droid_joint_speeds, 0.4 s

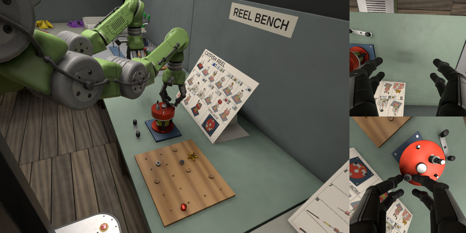R joints -38 40 18 44 135 127 28, 532 161 130, -1 0 -100, -82 57 0, 18, tips 18 -17 146, 18 17 146, -18 17 146, -18 -17 146. L joints 29 -15 84 47 114 155 -5, 446 401 203, 0 0 -100, -1 100 0, 108, tips 18 62 147, 18 -62 146, -18 -62 147, -18 62 147. Torso joints 780. Base. Camera 191 -527 588, 38 73 -57, 90 -42 6

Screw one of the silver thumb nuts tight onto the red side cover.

[0.00, 0.00, 0.00, 0.00, 0.00, 0.00, 0.02, 0.92, 0.000, 0.009, 0.001, 0.000, -0.006, 0.001, 0.000, -0.007, 0.001, 0.000, 0.007, 0.001, 0.00, 0.00, 0.00, 0.00, 0.00, 0.00, 0.00, 0.14, 0.000, 0.000, 0.000, 0.000, 0.000, 0.000, 0.000, 0.000, 0.000, 0.000, 0.000, 0.000, 0.000, 0.000, 0.000, 0.000]
